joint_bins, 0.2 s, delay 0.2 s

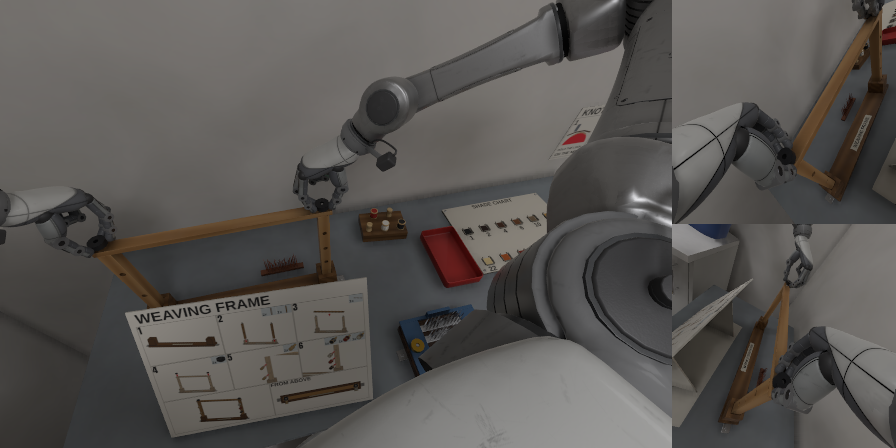R joints 99 91 -120 119 -64 23 149, 489 -262 308, 1 1 -100, 59 81 1, 22, tips 15 31 134, 26 68 135, 7 70 135, -11 46 60. L joints 109 59 -126 116 67 -14 44, 636 129 309, 0 0 -100, -63 78 0, 23, tips 15 -30 134, 25 -69 135, 6 -70 135, -11 -46 60. Torso joints 797. Base. Head -34 49. Camera 120 -46 735, 54 -37 -75, -56 -83 0

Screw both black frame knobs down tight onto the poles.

127 128 128 128 129 128 127 17 128 128 128 128 128 128 128 128 128 128 128 128 107 131 157 139 90 72 202 64 128 129 127 128 128 128 128 127 128 128 128 128 128 128 128 128 128 128
